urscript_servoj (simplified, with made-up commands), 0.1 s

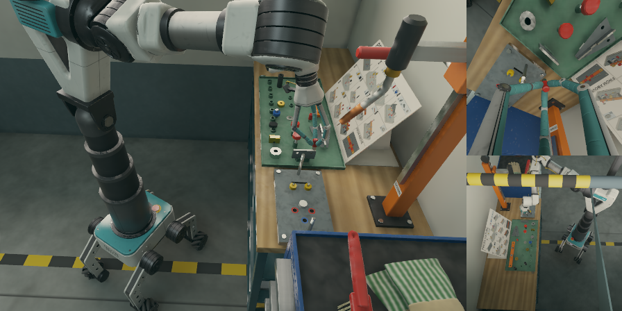R joints 20 107 -50 128 67 -67 86, 324 -608 918, -1 -32 -95, 68 -70 23, 10, tips 0 -9 198, 11 7 199, -10 7 199. Torso joints 400. Base. Camera -412 -741 1583, 60 35 -72, 52 -86 2
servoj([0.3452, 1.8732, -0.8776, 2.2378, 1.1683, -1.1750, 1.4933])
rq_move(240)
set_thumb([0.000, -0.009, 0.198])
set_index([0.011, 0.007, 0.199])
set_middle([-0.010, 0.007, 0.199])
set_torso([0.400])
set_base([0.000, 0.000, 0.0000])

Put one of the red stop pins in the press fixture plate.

servoj([0.3830, 2.0798, -1.1088, 2.3035, 1.1112, -0.9263, 1.4417])
rq_move(255)
set_thumb([0.000, 0.005, 0.193])
set_index([-0.010, -0.005, 0.189])
set_middle([0.010, -0.004, 0.190])
set_torso([0.401])
set_base([0.000, 0.000, -0.0006])
